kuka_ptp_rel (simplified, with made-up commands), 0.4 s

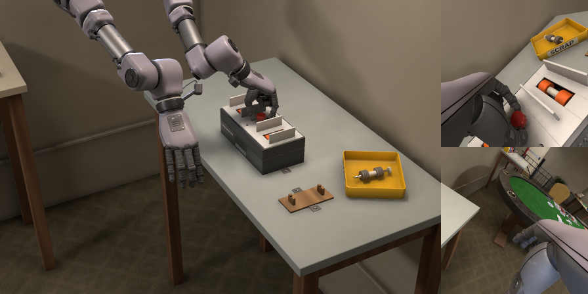R joints 41 -18 26 147 35 -151, 621 44 167, 0 0 -100, 100 0 0, 96, tips 15 -12 123, 26 105 124, 5 106 125, -16 106 122, -40 102 103. L joints -3 -4 73 -43 -69 97, 374 339 104, 0 -1 -100, -14 -99 1, 18, tips 15 -23 124, 22 -69 125, 5 -43 74, -11 -40 66, -27 -38 59. Torso joints 761. Base. Camera 1942 -349 1124, -79 28 -55, 35 94 -2

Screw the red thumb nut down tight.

R: PTP_REL {A1 -0.16, A2 0.01, A3 0.26, A4 0.07, A5 0.09, A6 -0.14}
L: PTP_REL {A1 15.87, A2 1.70, A3 -16.84, A4 17.68, A5 -24.50, A6 41.28}
L: GRIP(16.3)
L: SET_thumb({thumb_x -0.1, thumb_y -2.2, thumb_z 0.0})
L: SET_index({index_x 0.3, index_y 1.4, index_z -0.5})
